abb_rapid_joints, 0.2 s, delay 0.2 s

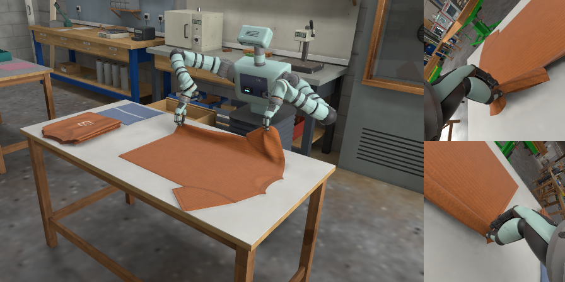R joints 111 66 -104 109 -128 65 -121, 562 -180 860, -15 0 -99, 99 0 -15, 0, tips 14 34 103, 18 48 105, 3 46 104. L joints 45 67 -7 125 101 -125 96, 500 308 942, -5 -1 -100, -99 -15 5, 0, tips 14 -35 103, 18 -47 104, 4 -45 103. Torso joints 160. Base. Camera 1951 1064 1575, -73 -55 -40, -61 79 3
T_ROB_R: MoveAbsJ [110.8,66.1,-103.7,109.2,-128.2,65.2,-121.1], vmax, fine, tool0;
T_ROB_R: g_MoveTo 0.0;
T_ROB_R: Set_thumb [14.1,34.4,103.3];
T_ROB_R: Set_index [18.1,47.6,105.0];
T_ROB_R: Set_middle [2.9,46.3,104.2];
T_ROB_L: MoveAbsJ [44.9,67.4,-6.7,124.6,101.0,-125.2,96.0], vmax, fine, tool0;
T_ROB_L: g_MoveTo 0.0;
T_ROB_L: Set_thumb [14.2,-35.0,102.9];
T_ROB_L: Set_index [18.2,-47.3,104.4];
T_ROB_L: Set_middle [3.5,-45.2,103.2];
Set_torso [159.5];
Set_base [0.0,0.0,0.0];

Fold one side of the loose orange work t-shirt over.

T_ROB_R: MoveAbsJ [111.5,63.6,-103.0,101.8,-120.0,65.7,-129.6], vmax, fine, tool0;
T_ROB_R: Set_thumb [17.9,66.7,83.4];
T_ROB_R: Set_index [16.0,24.2,92.6];
T_ROB_R: Set_middle [4.1,36.3,99.0];
T_ROB_L: MoveAbsJ [55.6,60.7,-10.1,110.1,99.3,-126.5,85.0], vmax, fine, tool0;
T_ROB_L: Set_thumb [18.3,-66.1,83.6];
T_ROB_L: Set_index [16.0,-25.1,92.4];
T_ROB_L: Set_middle [4.3,-37.1,99.0];
